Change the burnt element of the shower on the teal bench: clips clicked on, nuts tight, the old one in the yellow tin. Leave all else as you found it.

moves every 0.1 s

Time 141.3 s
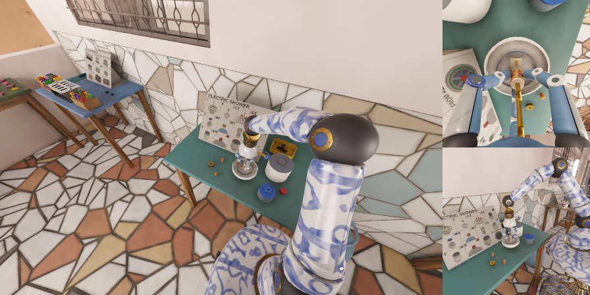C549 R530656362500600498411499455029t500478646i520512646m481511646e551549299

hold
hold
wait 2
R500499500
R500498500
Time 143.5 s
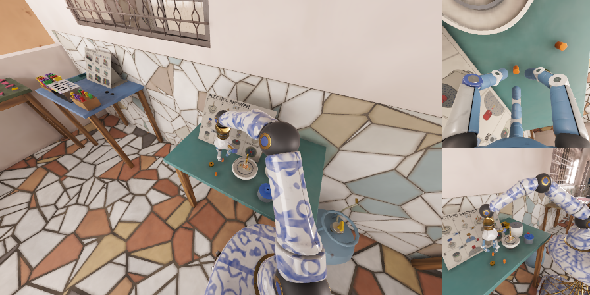C549 R500665383500600499401500487034t500475646i522513646m479512646e533568317

R498510502
hold
hold
hold
R501506499
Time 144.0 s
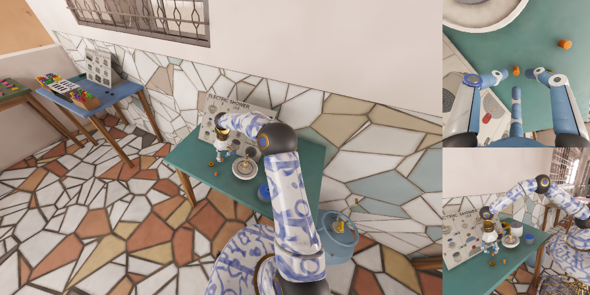C549 R500667384500600500401500488034t500475646i522513646m479512646e533569318

R501511499
R501513500
R500512499
R500508499
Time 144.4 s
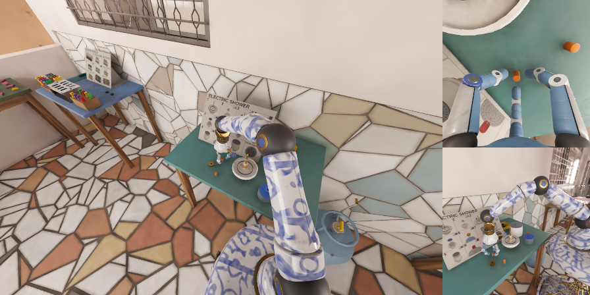C549 R500672383500600500401500488034t500475646i522513646m479512646e532571319

hold
hold
hold
Rt500504500i496497500m504498500
hold
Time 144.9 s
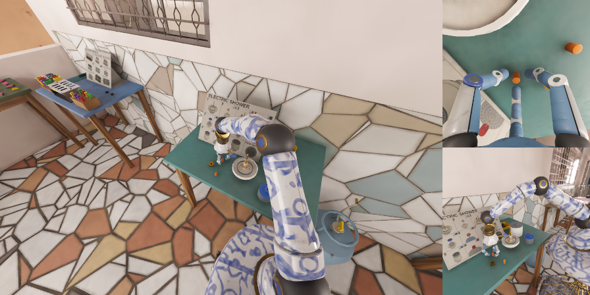C549 R500673383500600500401500488030t500477646i520512646m480512646e532571319

Rt500504500m504498500
Rt500504500i496498500m504498500
Rt500504500i496498500m504498500
Rt500504500i496498500m504497500
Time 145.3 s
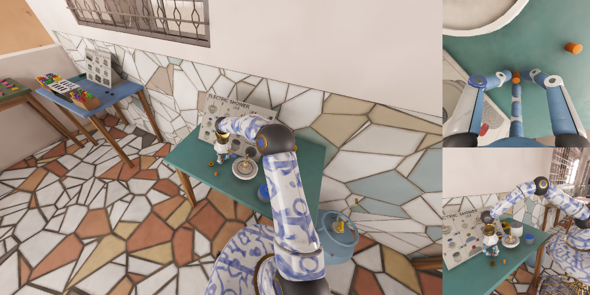C549 R500673383500600500401500488019t500482646i515509647m485509646e532571319

Rt500504500i496497500m504497500
Rt500504500i496497500m504497500
Rt500504500i496497500m504498500
Rt500504500i496498500m504498500
Rt500502499i496498498m503498498
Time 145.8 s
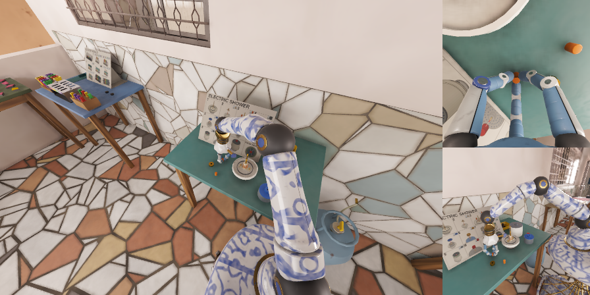C549 R500673383500600500401500488011t500487647i512507647m488507647e532571319

Rt500508495i489494493m511494493
Rt500513492i482490488m518490488
Rt500515492i481489487m520489487
R500497500500501500500m519489487
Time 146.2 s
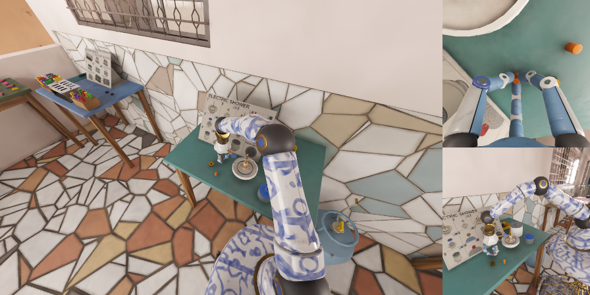C549 R500673383500600500401500488007t500488646i510506646m490506646e532571319

R500492500
R502484500500503500500m518489488
R504477501500506500500
R510469501500510500500
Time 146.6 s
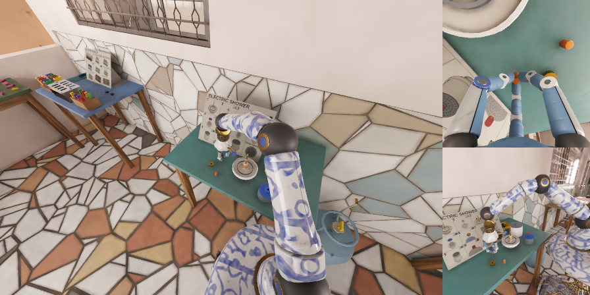C549 R501667383500600500400500493007t500488646i510506646m490506646e533568317

R517463502500513500500
R526459501500516500500
R531461499499516500500
R534462496499516500500
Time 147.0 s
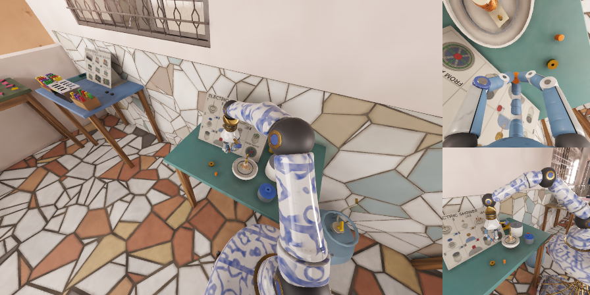C549 R511650384500600500401500515007t500488646i510506646m490506646e538560311

R534463492499517500500
R533463487500517500500
R531463482500516499500
R527464476499515499500
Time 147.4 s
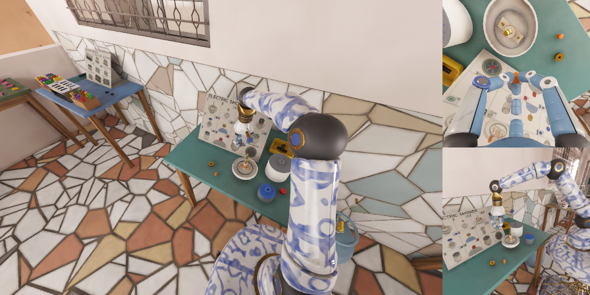C549 R525634378500600501408499539007t500488646i510506646m490506646e543550301

R523465471499512500500
R518472468499508500500
R514484467
R510501471
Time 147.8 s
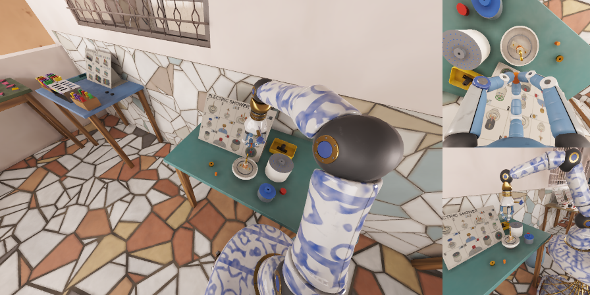C549 R533623365500600501414499550007t500488646i510506646m490506646e545541286

R506520478
R502535488
R501545495
R500548499
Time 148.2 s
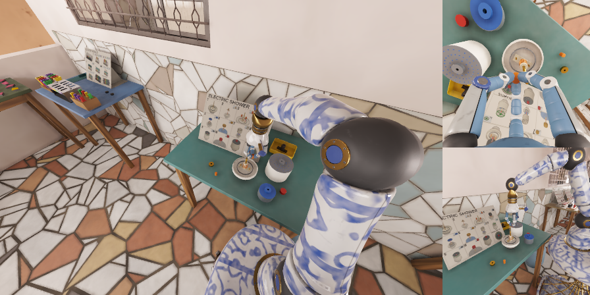C549 R535636359500600500413500550007t500488646i510506646m490506646e545540285

R500545500
R500537500
R500528499
R500517499
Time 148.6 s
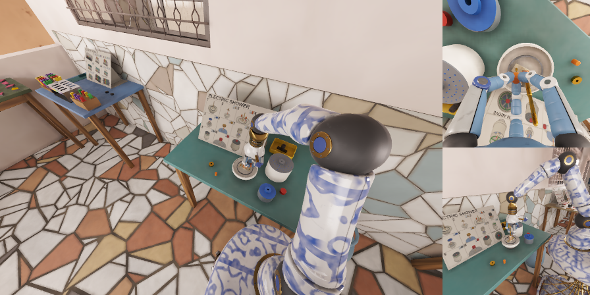C549 R535652359500600499413500550007t500488646i510506646m490506646e546544292

hold
hold
hold
R499500501
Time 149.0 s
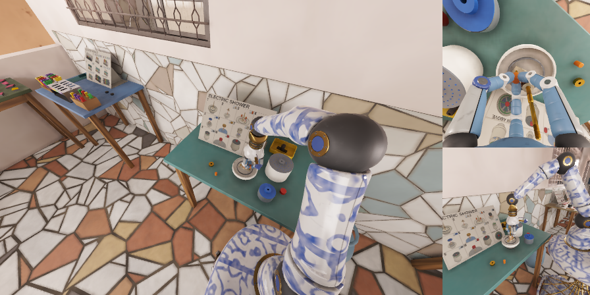C549 R535654359500600500413500550007t500488646i510506646m490506646e546545293

R499501502t500515492i482488488m517488488
R500502501
R500503500
R500503500
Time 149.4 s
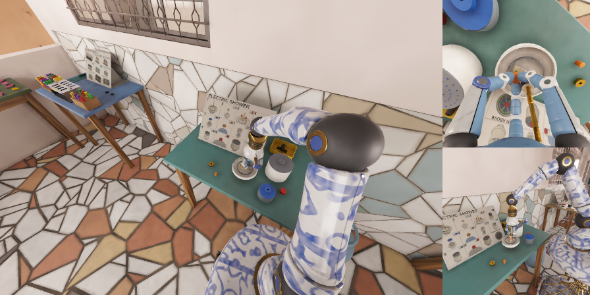C549 R535655359500600500413500550007t500488646i510505646m490505646e546545294

R500503500
R500503499501500501500
R500504499501500502500
R501503500502500503500
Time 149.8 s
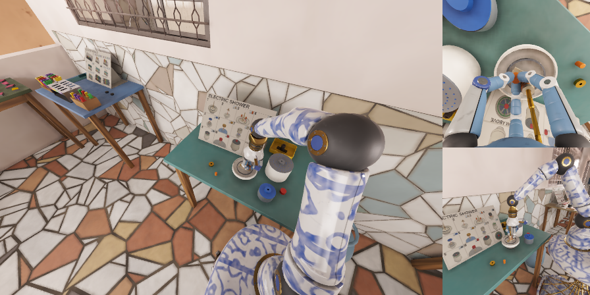C549 R535657359498600501413498550007t500488646i510505646m490505646e546545294

R501502501502500503500
R500501500
R500501500501500501500
hold
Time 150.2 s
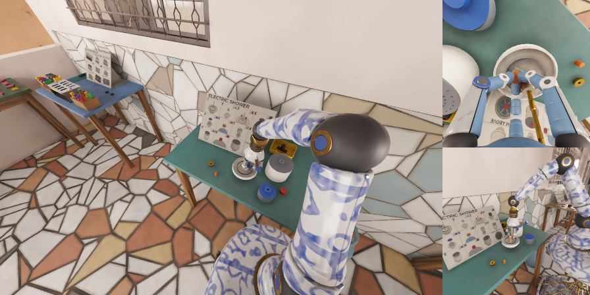C549 R535657359496600503413495550007t500488646i510505646m490505646e548545293

hold
R500501501501500503500t500518490i479487485m521487485
R500502500503500506500t500524484i472483476m528483476
R500502500504500507500t500525483i471483475m529483475
